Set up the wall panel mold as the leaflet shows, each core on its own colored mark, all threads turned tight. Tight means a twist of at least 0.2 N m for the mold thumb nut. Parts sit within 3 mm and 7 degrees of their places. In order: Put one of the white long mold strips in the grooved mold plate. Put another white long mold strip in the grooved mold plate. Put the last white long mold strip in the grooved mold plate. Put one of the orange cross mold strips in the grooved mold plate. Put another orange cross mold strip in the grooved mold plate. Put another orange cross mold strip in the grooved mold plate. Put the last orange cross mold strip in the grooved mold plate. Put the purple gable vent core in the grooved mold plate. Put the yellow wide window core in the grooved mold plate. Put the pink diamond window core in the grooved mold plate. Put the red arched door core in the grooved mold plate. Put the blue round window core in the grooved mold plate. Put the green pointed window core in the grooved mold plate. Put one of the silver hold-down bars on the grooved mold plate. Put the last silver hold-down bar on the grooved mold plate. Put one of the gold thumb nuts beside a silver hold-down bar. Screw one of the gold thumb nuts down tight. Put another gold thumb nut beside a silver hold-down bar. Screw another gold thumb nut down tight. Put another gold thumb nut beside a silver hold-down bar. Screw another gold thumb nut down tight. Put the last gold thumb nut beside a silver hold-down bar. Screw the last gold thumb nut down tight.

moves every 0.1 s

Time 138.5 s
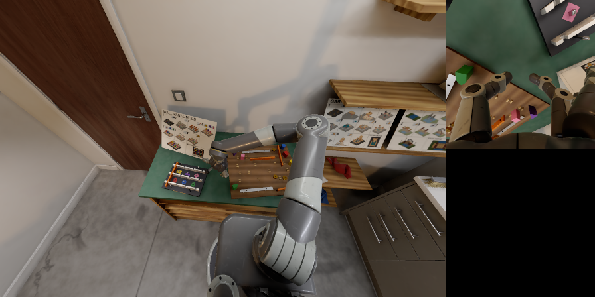C553 R500714366498599512437490577033t500471675i530624657m500527678r470624657e587599341

R551500510499519501500e540499477
R551500512499518501500
R551500515499517501500
R550500518499517501500e529499477
R548500521499516501500e526504479
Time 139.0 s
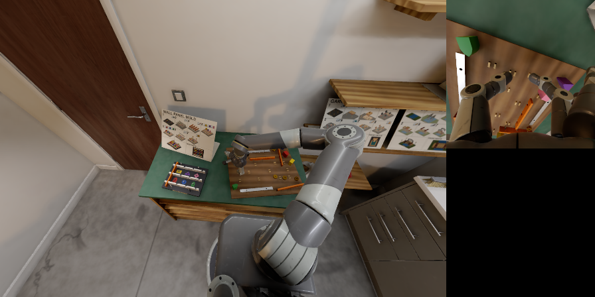C553 R529713373499599510467490594033t500471675i530624657m500527678r470624657e607598328

R547500524499514501500e522504481
R546501526500513501500e518503483
R545500527500512501500e514503486
R544500529500509501500e511503489
R543500530500506500500e509506492
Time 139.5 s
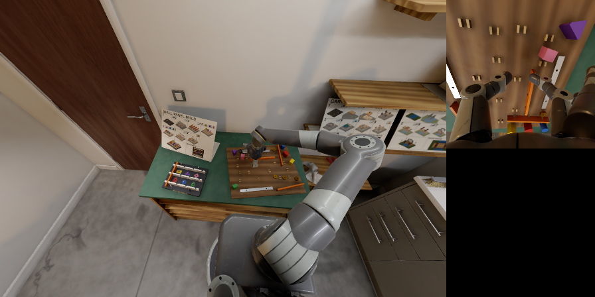C553 R554714388499600509490491599033t500471675i530624657m500527678r470624657e617600319

R539500527
R533500523501501500500
R524501517
R515502511
hold
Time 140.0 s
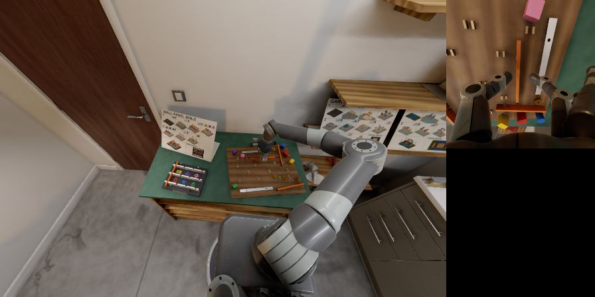C553 R570714399499600510493490599033t500471675i530624657m500527678r470624657e619603317

R501500501
R500500500
hold
R500502500t500503500m500496500
R500509497
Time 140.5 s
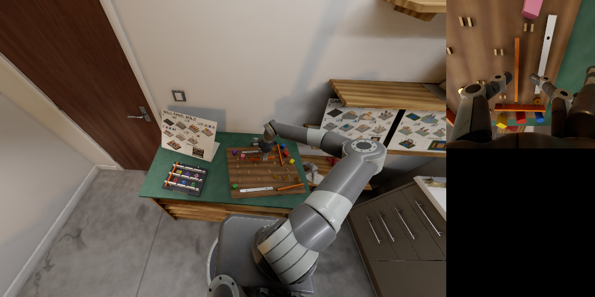C553 R570715399499600510493490599032t500471675i530624657m500527678r470624657e619603317

R500516495t500504500m500495500
R500518496t500504501m500495500e501514502
R499517499m500495500
R500513500t500504500m500495500
R500509500t500505500m500495500
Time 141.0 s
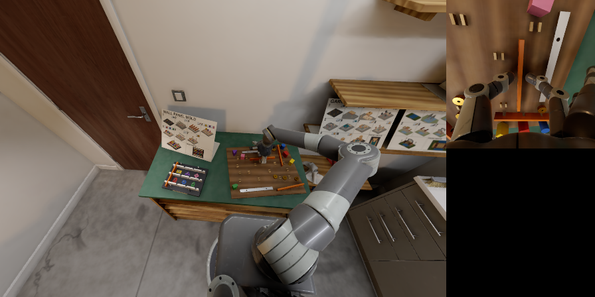C553 R570723398499600510493490599020t500476676i530624657m500519678r470624657e619609318

Rt500505500m500495500
R500501500t500505500m500495500
Rt500505500m500495500
R500500500500499500500t500505500m500495500
Rt500505500m500495500
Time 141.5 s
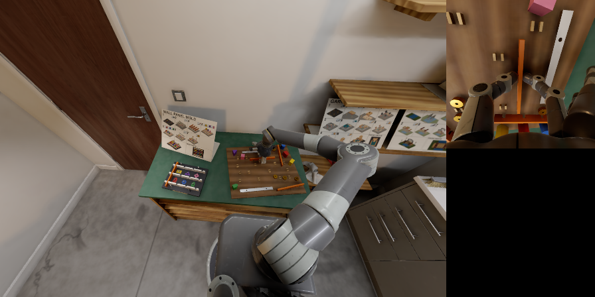C553 R570725398499599510492490599006t500483676i530624657m500513678r470624657e619609318

R500500500500501500500t500501500m500499500
Rt500508496i500497503m500487494r500497502
R500500500t500516492i500493506m500475486r500493506
Rt500522489i500493506m500466480r500493506
Ri500492506r500492506
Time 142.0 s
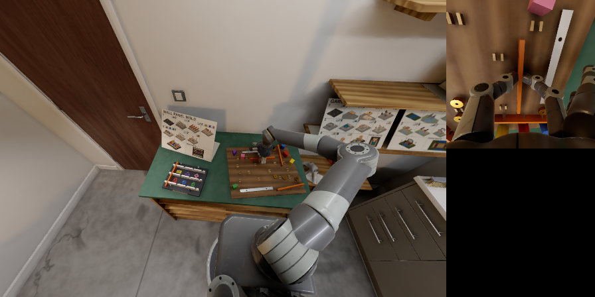C553 R570725398499600510493490599001t500485675i530619662m500510677r470619662e619609318

Ri500507494r500507494
hold
hold
hold
hold
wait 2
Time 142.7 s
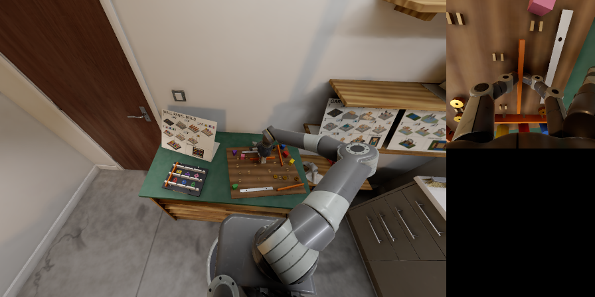C553 R570725398499600510493490599001t500486675i530626656m500510677r470626656e619609318

hold
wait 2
R500492500
R499483499
R493472496500499500500
R484467492e499480496
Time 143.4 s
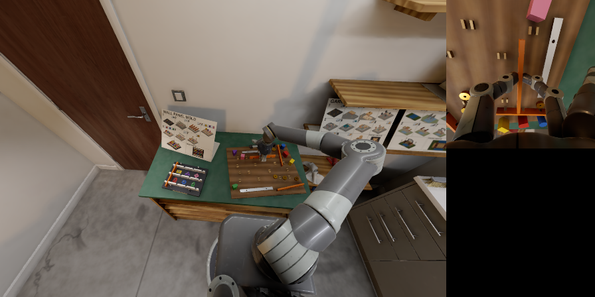C553 R568715397499599510492490599001t500486675i530626656m500510677r470626656e619604317

R469474486500498500500e495483501
R457487480499496500500e491489507
R451496478499487500500e489494511
R451499478500477500500e487496513
R452500478500471500500e486498514
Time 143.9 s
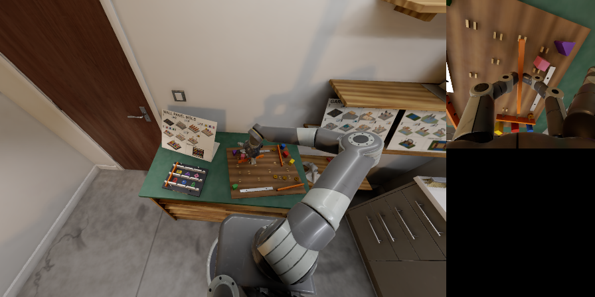C553 R544710386497599510467490594001t500486675i530626656m500510677r470626656e614598321

R454500479499468500500e484498515
R455500480499467500500e482498516
R456500481500467500500e481497516
R455500482500467501500e479499517
R454499482499467501500e475500519
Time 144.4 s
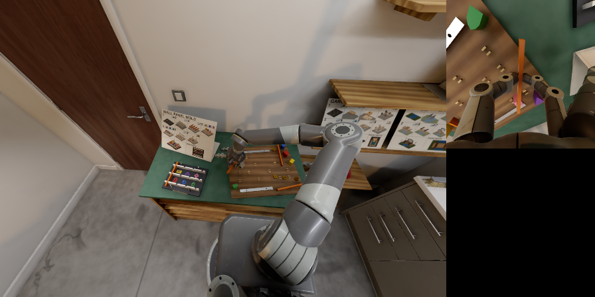C553 R519710375492600506417490556001t500486675i530626656m500510677r470626656e604596330

R452499482500470500500e473502520
R449500483500474500500
R448500484499483501500
R448499485500493501500e464506520
R447500487500498501500e460509520
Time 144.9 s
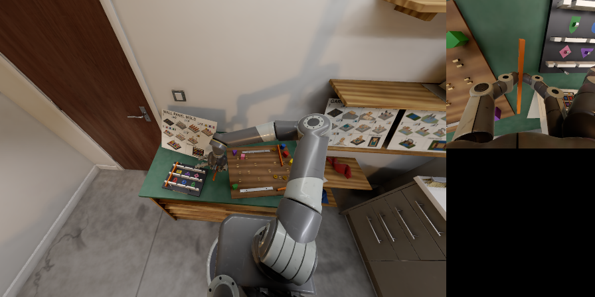C553 R490710366491600502404490525001t500486675i530626656m500510677r470626656e585598342

R447500488e459508518
R447500491500500500500e456508516
R447499492e454510514
R446499492e454508511
R446500493e454507508
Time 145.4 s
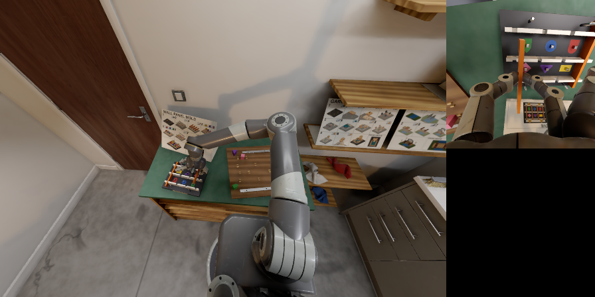C553 R460710361491600502403491525001t500486675i530626656m500510677r470626656e560602350

R446500493e453510506
R447500493e454510503
R451503494e456509500
R458507495e462510498
R473510497e477512499
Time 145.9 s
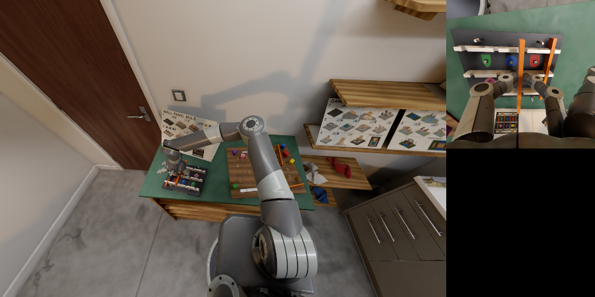C553 R434712358491600502403491524001t500486675i530626656m500510677r470626656e534608351

R488511499
R498507500
hold
R500500500
hold
hold
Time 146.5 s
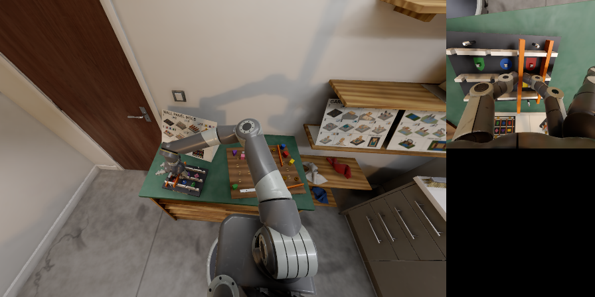C553 R432716358491600502404491524001t500486675i530626656m500510677r470626656e531611351

R500502501501500500500
R500504501
R500506500
R501508500
R501509500
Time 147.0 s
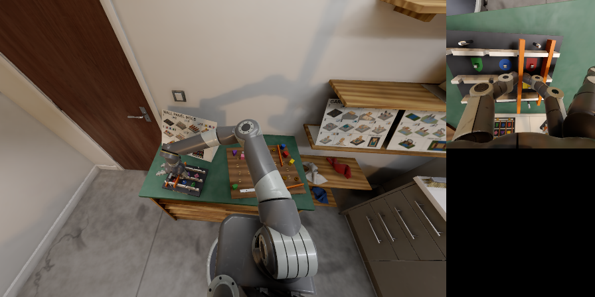C553 R432718358491600503403490524001t500486675i530626656m500510677r470626656e530613351

R500510500
R500509500
R500507501
R500506501
R500505500
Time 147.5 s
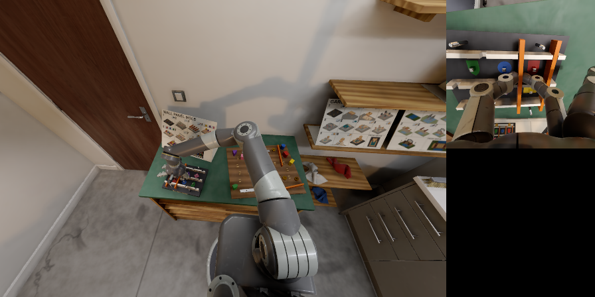C553 R432723358491600503404490524001t500486675i530626656m500510677r470626656e529615351

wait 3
Rt500516493m500475487
Rt500505498m500491496
R501499500t500499500m500501500
Rt500498500m500502500
R500498500t500497500m500503500
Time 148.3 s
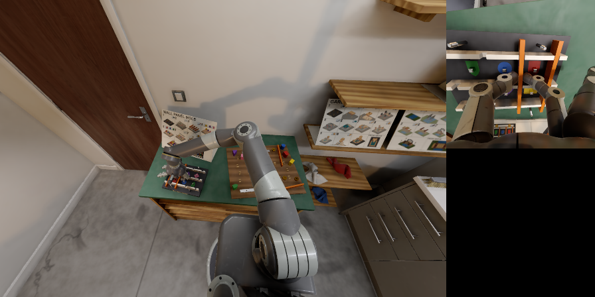C553 R432723358491600503404490524006t500483675i530626656m500513678r470626656e529615351

R500496500t500496500m500503500
R500490500t500487500i500499500m500514500r500499500
R503484500i500499501r500499501e506491500
R516479499e521488502
R532479497
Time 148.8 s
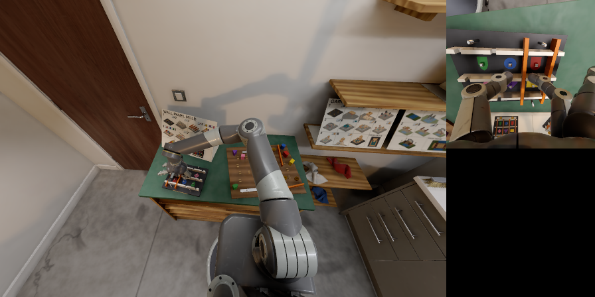C553 R437716358490599503404490524032t500471675i530625656m500526678r470625656e534612352

R544485497
R551495495500501500500e547487499
R553499495500507500500e549492497
R554500495499514499500e548492494
R553500495499519499500e546492492
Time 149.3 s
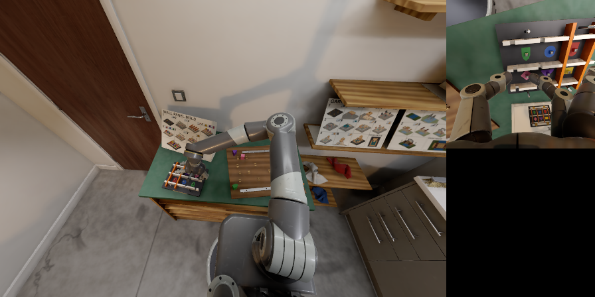C553 R465712356491599505408489538033t500470675i530625657m500527678r470625657e559603350

R553501495499523499500e545495490
R553500496499526499500e546495487
R553500495499528500500e544497484
R553500495500529500500e545496481
R553500495500528499500e543497479
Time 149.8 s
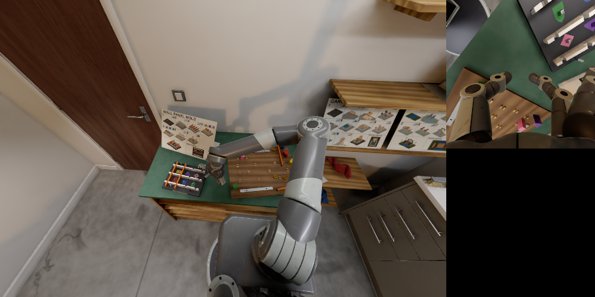C553 R495712353493599509440489579033t500470675i530625657m500527678r470625657e586601342

R553501495499527499500e541498477
R553501495499525499500e543497473
R553500495499522500500e541496469
R552500495500518500500e539494466
R552500496500511499500e536492464
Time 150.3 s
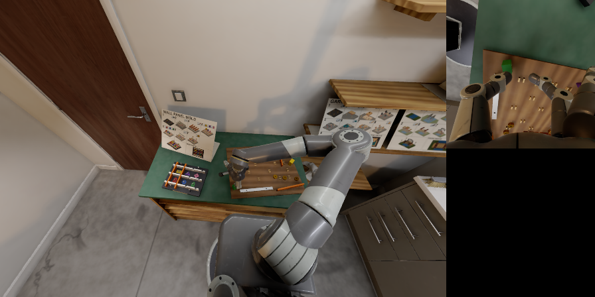C553 R524713350497599510477490597034t500470675i530625657m500527678r470625657e610599325

R553500496500505499500e534489460
R554500495e531487457
R553500495e528487456
R553500495e524487455
R553500496e520488455
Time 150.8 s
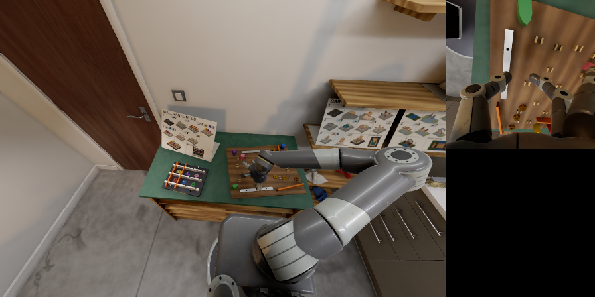C553 R554713348498599510479490597034t500470675i530625657m500527678r470625657e627593301

R553500496e517488456
R553500495e513489458
R553500495e510489459
R553500496e507491462
R553500496e506493464
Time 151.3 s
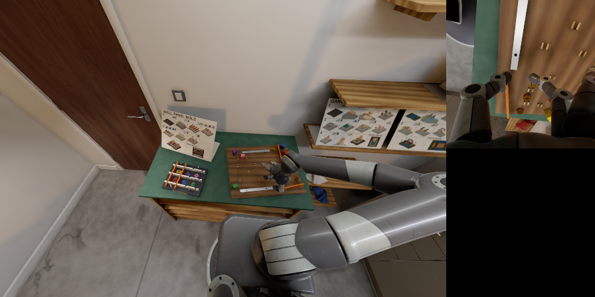C553 R584712345498599510479490597034t500470675i530625657m500527678r470625657e634587277

R553500496e504495468
R548501496e503497473
R542503496e502499480
R529504497e501501489
R518504499e501502494
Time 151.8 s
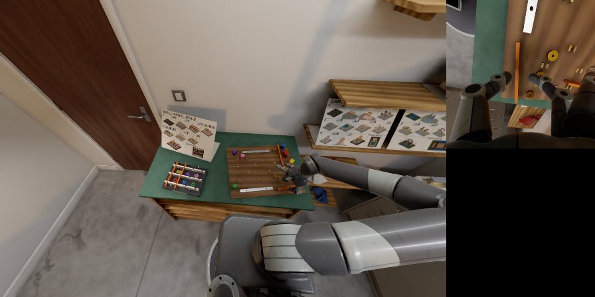C553 R605714343498599510479490597034t500470675i530625657m500527678r470625657e636586263

R507503500
R502501500
hold
hold
R499509499499499500500t500503500m500497500
R499517498t500504500m500496500
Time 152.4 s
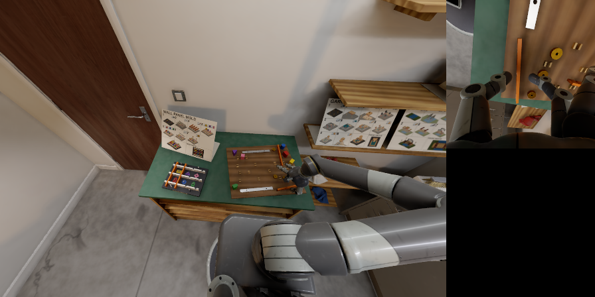C553 R607717343498600509479491597031t500471675i530625657m500526678r470625657e637587264

R500519498
R500516499t500504500m500496500
R500512499t500504500m500496500
R500509500m500496500e502509503
Rt500504500m500496500e502506499
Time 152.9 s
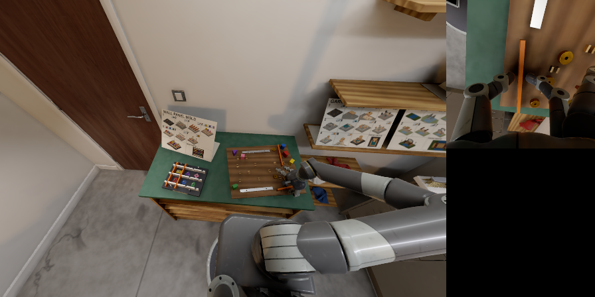C553 R607725342498600509479491597020t500477675i530625657m500520678r470625657e638593266

R500501500m500496500
Rt500504500m500496500
Rm500496500
Rt500504500m500496500
Rm500496500
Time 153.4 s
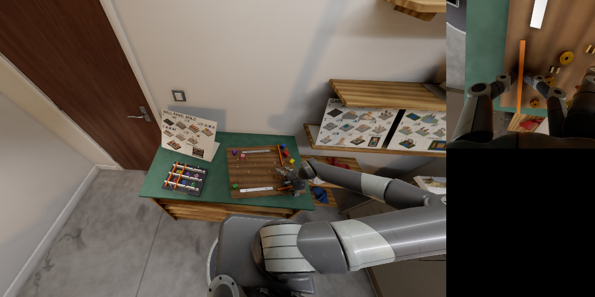C553 R607724342498600509479491597010t500481675i530625657m500514678r470625657e638593266

R500500500500501500500t500504500m500496500
Rm500496500
Rt500504500m500496500
Rt500502499m500494497
Rt500507497i500501499m500488494r500501498
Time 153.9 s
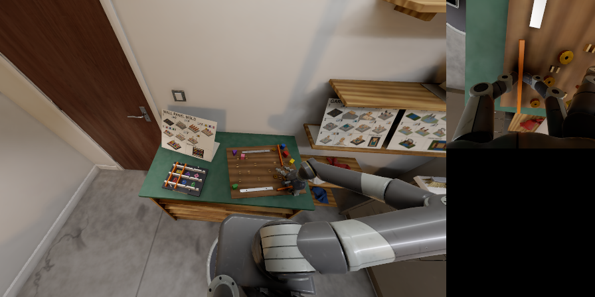C553 R607724343498600509480491597004t500484676i530625657m500511678r470625657e638593266

hold
hold
Ri500501499m500490496
Rr500499501
hold
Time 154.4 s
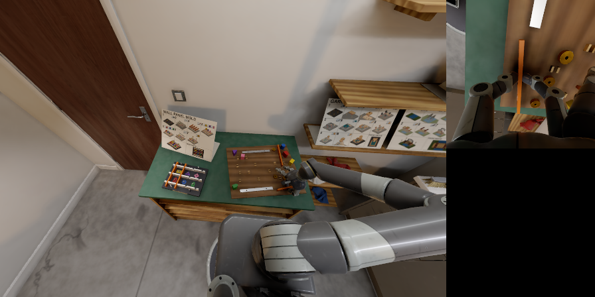C553 R607725343498600509480491597003t500484675i530626656m500511677r470625656e638593266

hold
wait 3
R500492500
R499483500500499500500
R495472500
R488465501e492477494
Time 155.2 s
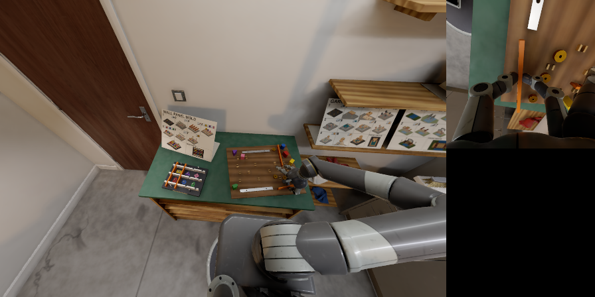C553 R606717343498600509479490597003t500484675i530626655m500511677r470624657e637587264

R474468502e492480501
R460477503e493486513
R452488504500497500500e494494523
R449496504500494500500e495500530
R448499504499492500500e494503535
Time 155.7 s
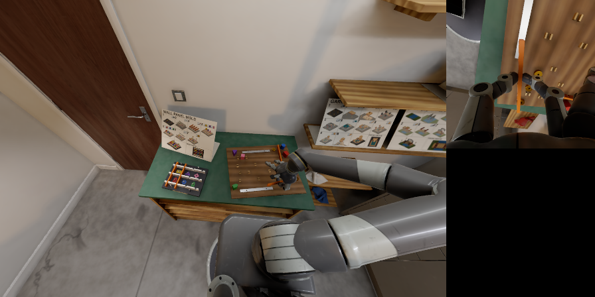C553 R584707344498600509474491596003t500484675i530626655m500511677r470624657e633581272

R448500504499490501500e493504537
R448500504500488501500e491505538
R448500504500488500500e488504541
R448500503500487500500e485506542
R448500504500486501500e483507541
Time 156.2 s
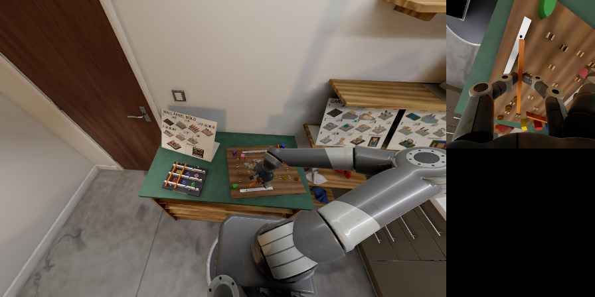C553 R555707346496600508454491588003t500484675i530626655m500511677r470624657e627583295

R449500504500485501500e479507542
R449500504500485500500e477506542
R449499504500485500500e473507541
R448499504500484501500e470507539
R448500503500484501500e467507538
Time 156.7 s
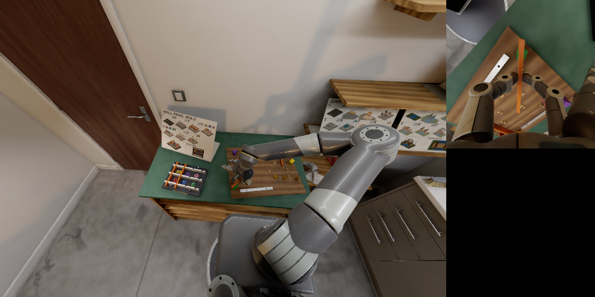C553 R527707348494600506430491571003t500484675i530626655m500511677r470624657e612587319

R449500504501485501500e464509536
R449499504501485501500e462508533
R449499504500485501500e461507530
R449500503500486500500e458508529
R448500504500486500500e458508526
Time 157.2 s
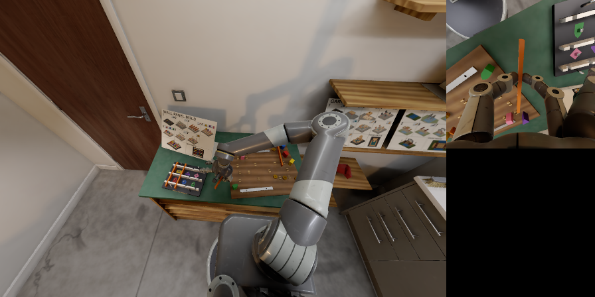C553 R498707350492600504413491548003t500484675i530626655m500511677r470624657e590591337

R448500504500487501500e457508522
R449499504500488501500e457509519
R449499504501489501500e456510517
R448500503501491501500e455508514
R448501503501493501500e454511512
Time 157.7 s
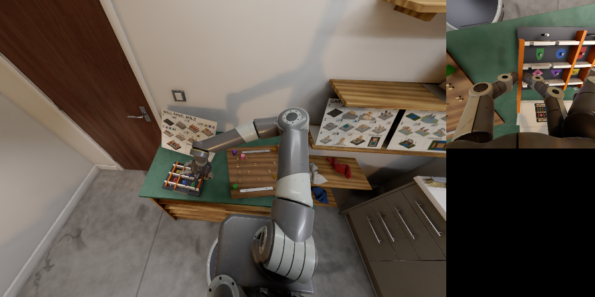C553 R469707352491600502404491528003t500484675i530626655m500511677r470624657e564596348

R450503504500496501500e456512509
R457510503500498501500e461515507
R466516502e468518505
R480516502
R493514501
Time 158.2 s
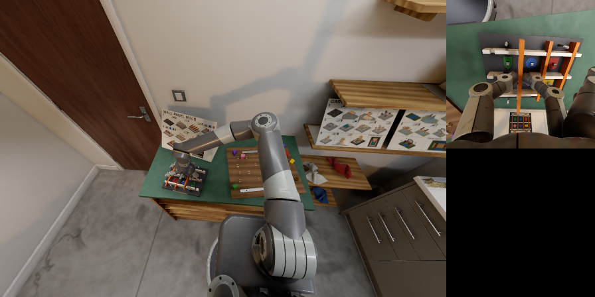C553 R448713354492600501403491523003t500484675i530626655m500511677r470624657e545604351

R499507500
hold
hold
R501500501
hold
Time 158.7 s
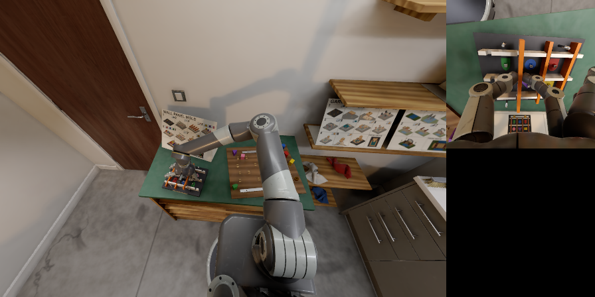C553 R447715354491600502403490524003t500484675i530626655m500511677r470624657e544605352

hold
hold
R501500500
hold
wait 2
R499502500502501498500
